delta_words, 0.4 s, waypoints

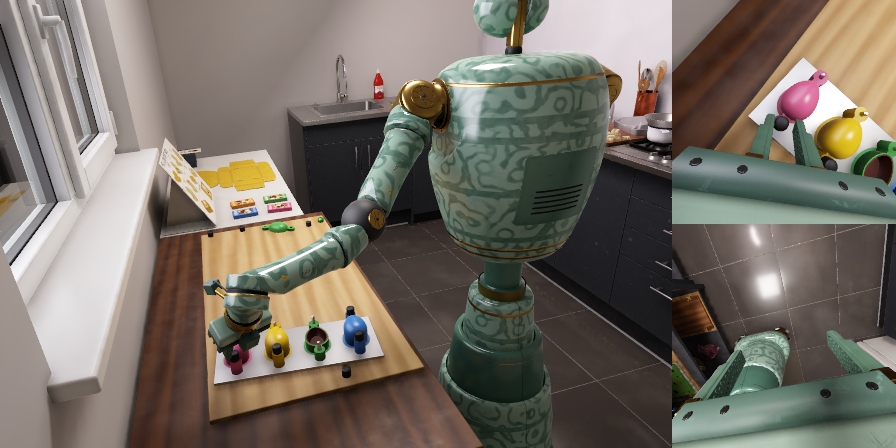R 568 590 1631, 0 100 0, 96 0 27, 110. L -246 613 785, -31 87 39, 77 -1 64, 26. Base. Camera 695, -3 40 91, 100 6 0

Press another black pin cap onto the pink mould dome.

R right 0 L right 114 up 18 near 11 cw 27 tipright 1 open 7 B500500500
